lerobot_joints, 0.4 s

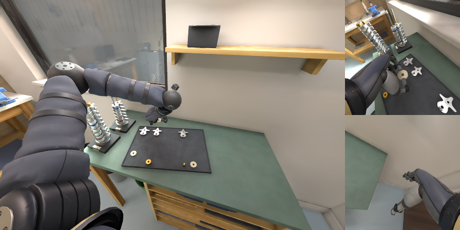R joints -13 121 20 110 99 -52 36, 515 -359 278, 0 0 -100, 100 0 0, 96, tips 15 -12 123, 21 106 124, 4 106 125, -13 107 122, -28 104 102. L joints 123 51 -127 116 -103 101 -14, 497 346 171, 31 4 -95, 20 -98 3, 15, tips 17 -26 107, 17 -67 108, 6 -45 63, -10 -43 56, -22 -42 51. Torso joints 652. Base. Head 30 36. Camera 126 44 559, 69 41 -59, 51 -86 0
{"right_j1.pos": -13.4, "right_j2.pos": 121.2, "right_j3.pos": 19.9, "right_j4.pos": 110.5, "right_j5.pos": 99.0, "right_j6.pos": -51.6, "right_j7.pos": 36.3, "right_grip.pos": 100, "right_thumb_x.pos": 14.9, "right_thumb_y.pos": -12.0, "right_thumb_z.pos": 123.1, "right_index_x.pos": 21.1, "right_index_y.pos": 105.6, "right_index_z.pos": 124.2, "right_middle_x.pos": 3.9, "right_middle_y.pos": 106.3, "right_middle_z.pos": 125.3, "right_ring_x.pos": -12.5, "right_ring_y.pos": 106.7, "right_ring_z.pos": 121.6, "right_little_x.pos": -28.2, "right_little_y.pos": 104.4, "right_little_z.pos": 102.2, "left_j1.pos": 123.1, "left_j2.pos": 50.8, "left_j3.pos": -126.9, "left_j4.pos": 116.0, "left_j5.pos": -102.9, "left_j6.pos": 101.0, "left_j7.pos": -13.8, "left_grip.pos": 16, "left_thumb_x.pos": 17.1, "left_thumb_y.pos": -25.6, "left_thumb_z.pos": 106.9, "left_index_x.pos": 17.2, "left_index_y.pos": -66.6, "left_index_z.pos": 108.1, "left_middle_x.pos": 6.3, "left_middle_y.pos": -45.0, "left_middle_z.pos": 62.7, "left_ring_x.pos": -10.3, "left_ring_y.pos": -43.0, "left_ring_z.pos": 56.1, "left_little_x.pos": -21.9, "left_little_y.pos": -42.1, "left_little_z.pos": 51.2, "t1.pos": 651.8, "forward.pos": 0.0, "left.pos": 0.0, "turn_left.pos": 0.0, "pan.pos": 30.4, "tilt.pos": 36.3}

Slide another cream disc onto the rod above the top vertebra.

{"right_j1.pos": -13.5, "right_j2.pos": 121.2, "right_j3.pos": 19.8, "right_j4.pos": 110.6, "right_j5.pos": 98.7, "right_j6.pos": -51.5, "right_j7.pos": 36.5, "right_grip.pos": 100, "right_thumb_x.pos": 14.9, "right_thumb_y.pos": -12.0, "right_thumb_z.pos": 123.1, "right_index_x.pos": 21.1, "right_index_y.pos": 105.6, "right_index_z.pos": 124.2, "right_middle_x.pos": 3.9, "right_middle_y.pos": 106.3, "right_middle_z.pos": 125.3, "right_ring_x.pos": -12.6, "right_ring_y.pos": 106.7, "right_ring_z.pos": 121.6, "right_little_x.pos": -28.2, "right_little_y.pos": 104.3, "right_little_z.pos": 102.2, "left_j1.pos": 133.7, "left_j2.pos": 64.0, "left_j3.pos": -130.3, "left_j4.pos": 111.3, "left_j5.pos": -110.2, "left_j6.pos": 103.5, "left_j7.pos": -32.1, "left_grip.pos": 0, "left_thumb_x.pos": 17.1, "left_thumb_y.pos": -31.9, "left_thumb_z.pos": 104.2, "left_index_x.pos": 18.3, "left_index_y.pos": -59.1, "left_index_z.pos": 105.1, "left_middle_x.pos": 6.3, "left_middle_y.pos": -45.0, "left_middle_z.pos": 62.6, "left_ring_x.pos": -10.6, "left_ring_y.pos": -42.4, "left_ring_z.pos": 56.7, "left_little_x.pos": -21.5, "left_little_y.pos": -42.1, "left_little_z.pos": 51.2, "t1.pos": 653.2, "forward.pos": 0.0, "left.pos": 0.0, "turn_left.pos": 0.0, "pan.pos": 30.3, "tilt.pos": 36.3}
